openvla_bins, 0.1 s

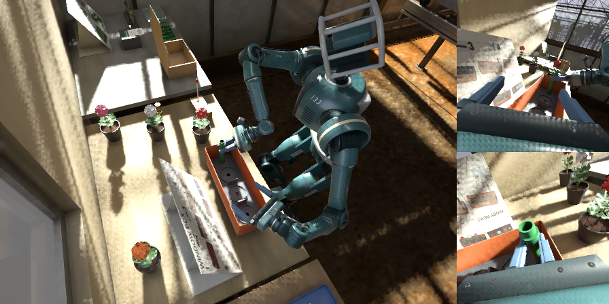R -29 -17 1141, -88 40 25, -20 -79 58, 21. L 63 156 937, -73 -53 44, 69 -58 44, 110. Base. Camera 1045, 5 -60 -80

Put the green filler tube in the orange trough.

128 129 129 128 128 128 0 128 128 128 128 128 128 255 128 128 128
